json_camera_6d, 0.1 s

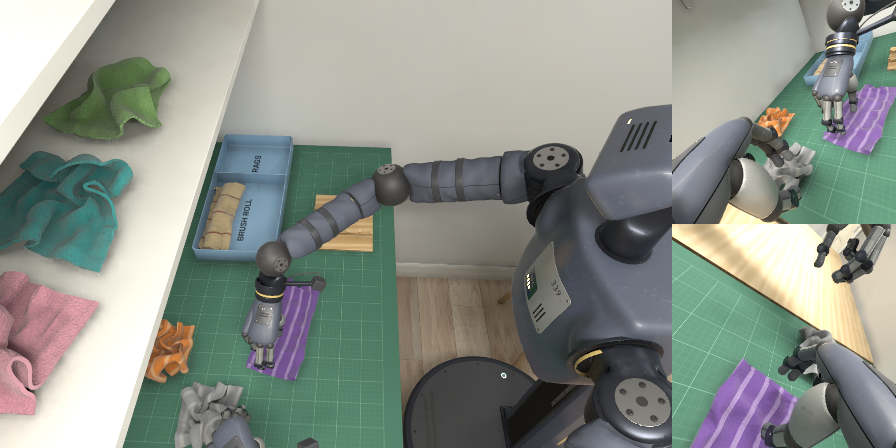R -140 276 1066, 0 63 78, -25 75 -61, 60, tips 15 10 124, 24 85 125, 6 86 125, -10 40 66, -21 39 59. L -156 377 867, 3 32 95, 66 71 -26, 29, tips 15 -25 124, 23 -69 125, 7 -69 125, -10 -40 66, -22 -39 59. Base. Camera 1840, 0 -63 -78
{"right": {"position": [-0.140, 0.276, 1.066], "rotation": [0.968, 0.195, -0.159, -0.251, 0.751, -0.611], "gripper": 0.060, "thumb": [0.015, 0.010, 0.124], "index": [0.024, 0.085, 0.125], "middle": [0.006, 0.086, 0.125], "ring": [-0.010, 0.040, 0.066], "little": [-0.021, 0.039, 0.059]}, "left": {"position": [-0.156, 0.377, 0.867], "rotation": [0.754, -0.629, 0.187, 0.656, 0.710, -0.255], "gripper": 0.029, "thumb": [0.015, -0.025, 0.124], "index": [0.023, -0.069, 0.125], "middle": [0.007, -0.069, 0.125], "ring": [-0.010, -0.040, 0.066], "little": [-0.022, -0.039, 0.059]}, "base": [0.000, 0.000, 0.000]}

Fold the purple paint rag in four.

{"right": {"position": [-0.141, 0.292, 1.068], "rotation": [0.967, 0.197, -0.161, -0.254, 0.750, -0.611], "gripper": 0.045, "thumb": [0.016, 0.024, 0.123], "index": [0.023, 0.077, 0.125], "middle": [0.006, 0.078, 0.124], "ring": [-0.010, 0.040, 0.063], "little": [-0.021, 0.039, 0.057]}, "left": {"position": [-0.156, 0.377, 0.867], "rotation": [0.754, -0.629, 0.187, 0.656, 0.710, -0.255], "gripper": 0.030, "thumb": [0.015, -0.025, 0.124], "index": [0.023, -0.069, 0.125], "middle": [0.007, -0.070, 0.125], "ring": [-0.010, -0.040, 0.067], "little": [-0.021, -0.040, 0.059]}, "base": [0.000, 0.000, 0.000]}
